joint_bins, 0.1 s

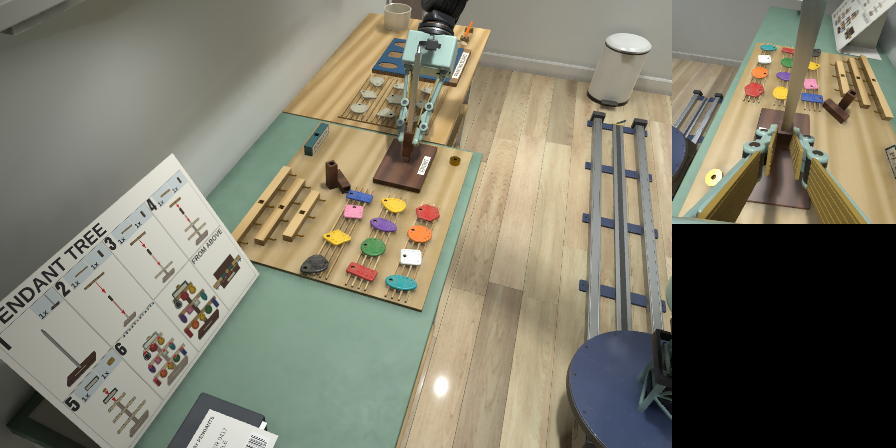R joints 19 51 95 47 61 38, 821 -39 952, 0 68 -74, 100 1 0, 22. Torso joints 160. Base. Camera 605 1036 1656, 26 -68 -68, -93 -36 0

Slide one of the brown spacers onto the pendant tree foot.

128 129 128 128 127 127 20 128 128 128 128
